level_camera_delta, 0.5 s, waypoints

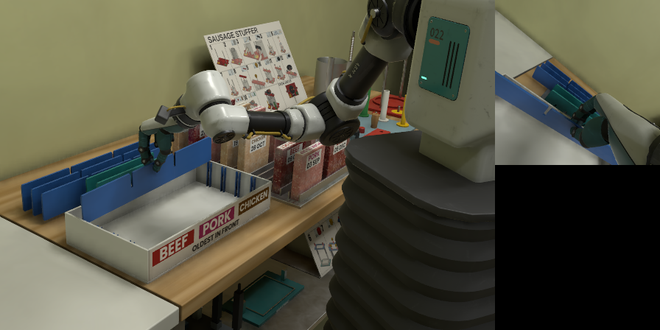R -164 517 1203, -9 99 9, -81 -12 58, 0, tips 15 41 124, 24 54 125, 8 54 125, -10 38 58, -22 42 51. Base. Camera 638, 2 39 92, 100 -6 0

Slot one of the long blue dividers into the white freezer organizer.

R500506500497500503501t503523489i498490496m498490494r500500500l501499501 B500500500
